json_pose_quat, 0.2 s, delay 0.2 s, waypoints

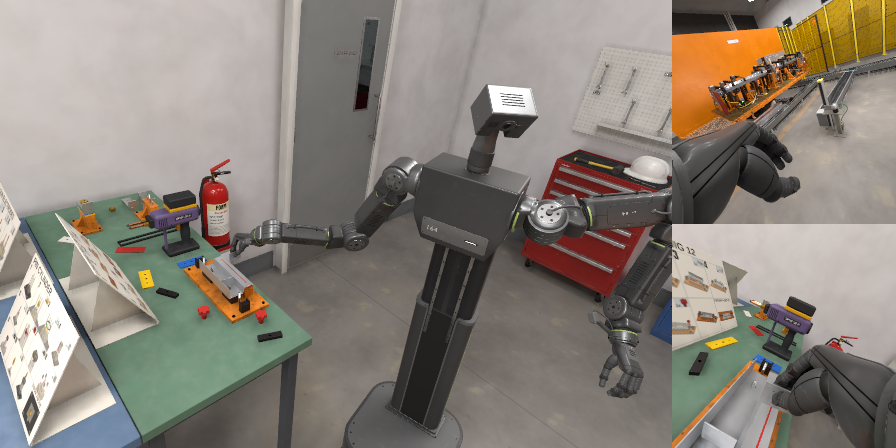R 305 -688 158, 27 -29 -92, -27 -94 22, 0, tips 12 34 104, 20 44 106, 5 45 105, -8 36 47, -18 35 43. L 188 481 224, 37 -16 -91, -76 -61 -20, 18, tips 12 -24 105, 17 -55 105, 3 -54 105, -10 -55 102, -23 -56 92. Base. Camera 1192 229 1009, -76 -44 -49, -55 83 10
{"right": {"position": [0.305, -0.688, 0.158], "rotation": [0.131, 0.972, -0.119, 0.154], "gripper": 0.000, "thumb": [0.012, 0.034, 0.104], "index": [0.020, 0.044, 0.106], "middle": [0.005, 0.045, 0.105], "ring": [-0.008, 0.036, 0.047], "little": [-0.018, 0.035, 0.043]}, "left": {"position": [0.188, 0.481, 0.224], "rotation": [0.010, -0.874, 0.439, -0.207], "gripper": 0.018, "thumb": [0.012, -0.024, 0.105], "index": [0.017, -0.055, 0.105], "middle": [0.003, -0.054, 0.105], "ring": [-0.010, -0.055, 0.102], "little": [-0.023, -0.056, 0.092]}, "base": [0.000, 0.000, 0.000]}

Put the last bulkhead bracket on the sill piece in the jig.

{"right": {"position": [0.323, -0.740, 0.134], "rotation": [0.142, 0.963, -0.144, 0.176], "thumb": [0.014, 0.048, 0.099], "index": [0.018, 0.036, 0.103], "middle": [0.004, 0.038, 0.101]}, "left": {"position": [0.189, 0.481, 0.223], "index": [0.017, -0.055, 0.106]}}
